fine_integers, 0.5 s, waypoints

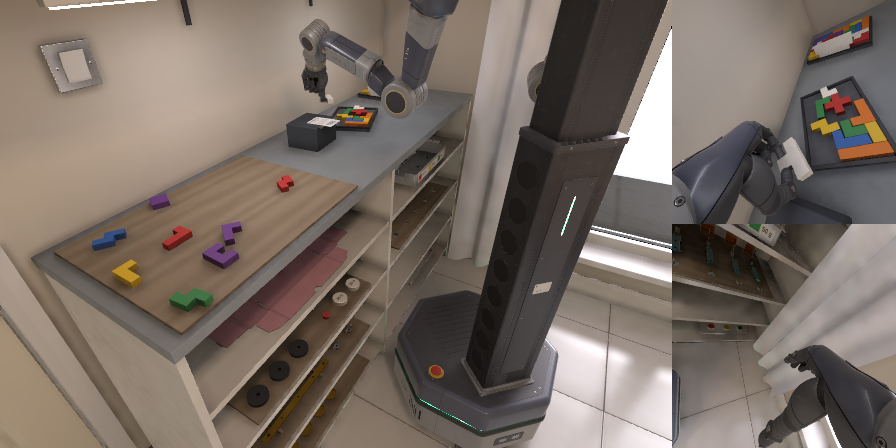R 220 -331 625, -1 0 -100, 100 1 -1, 96, tips 15 -12 123, 21 106 124, 4 106 125, -13 107 122, -28 104 102. L 499 400 973, 0 -2 -100, -100 6 0, 7, tips 18 -31 107, 18 -61 108, 7 -45 62, -10 -43 56, -22 -42 51. Base. Camera -729 612 1327, 81 -16 -56, -22 -98 -4
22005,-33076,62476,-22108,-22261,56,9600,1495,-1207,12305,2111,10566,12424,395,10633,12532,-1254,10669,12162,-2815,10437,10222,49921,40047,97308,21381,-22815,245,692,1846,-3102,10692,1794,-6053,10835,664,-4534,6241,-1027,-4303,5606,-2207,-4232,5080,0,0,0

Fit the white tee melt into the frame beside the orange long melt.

21989,-33081,62479,-22108,-22261,65,9600,1492,-1200,12307,2112,10562,12425,393,10631,12533,-1256,10666,12164,-2815,10434,10224,52180,35851,92854,17295,-25995,322,0,1784,-3775,10379,1991,-5189,10418,667,-4454,6294,-1060,-4251,5588,-2155,-4190,5109,-2,3,-2
